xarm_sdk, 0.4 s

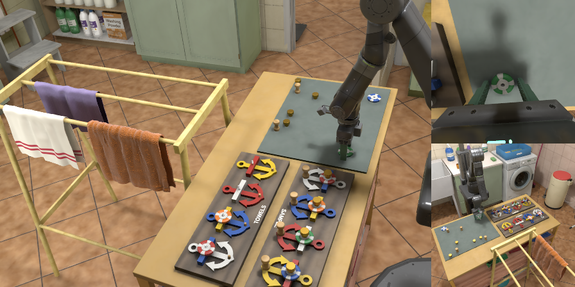R 422 -112 20, -1 0 -100, 1 -100 0, 62. Base. Camera 199 1127 1109, 39 -67 -64, -90 -41 -12
arm.set_servo_cartesian([421.9, -112.5, 20.5, 180.0, 0.3, 0.8])
arm.set_gripper_position(482)
base.move(0.0, 0.0, 0.0)

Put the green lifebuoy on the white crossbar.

arm.set_servo_cartesian([421.5, -112.1, 21.3, 180.3, 0.0, 0.8])
arm.set_gripper_position(335)
base.move(-0.1, 0.1, 0.0)
